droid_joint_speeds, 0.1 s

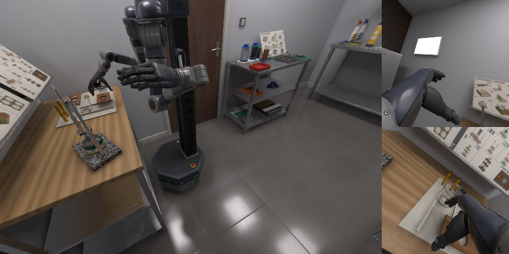R joints 83 30 -100 124 18 -80 31, 411 -172 979, 0 9 -100, 100 4 0, 96, tips 15 -11 123, 24 105 125, 6 105 126, -10 40 66, -22 39 59. L joints 60 16 52 113 96 -100 -9, 240 476 1221, 92 -28 -26, -38 -63 -68, 96, tips 15 12 123, 21 -106 124, 4 -106 125, -13 -107 122, -28 -104 102. Torso joints 684. Base. Camera 272 954 1385, -32 -71 -62, -89 45 -5

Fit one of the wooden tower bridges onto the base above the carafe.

[0.68, 0.41, 0.00, -0.26, 0.75, 0.50, -0.66, 0.00, 0.000, 0.000, 0.000, 0.000, 0.000, 0.000, 0.000, 0.000, 0.000, 0.000, 0.000, 0.000, 0.000, 0.000, 0.000, -0.01, -0.01, 0.00, 0.00, -0.01, 0.01, -0.01, 0.00, 0.000, 0.000, 0.000, 0.000, 0.000, 0.000, 0.000, 0.000, 0.000, 0.000, 0.000, 0.000, 0.000, 0.000, 0.000, 0.000, 0.000, 0.000, 0.00]
